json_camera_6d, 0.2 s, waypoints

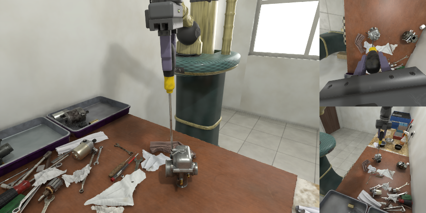R 22 -100 439, 6 91 41, -27 41 -87, 33. Camera 437, -3 -91 -41
{"arm": {"position": [0.022, -0.100, 0.439], "rotation": [0.960, 0.060, -0.274, -0.274, 0.407, -0.871], "gripper": 0.033}}

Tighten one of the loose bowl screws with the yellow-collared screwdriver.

{"arm": {"position": [0.022, -0.101, 0.440], "rotation": [0.824, 0.190, -0.534, -0.565, 0.358, -0.743], "gripper": 0.024}}
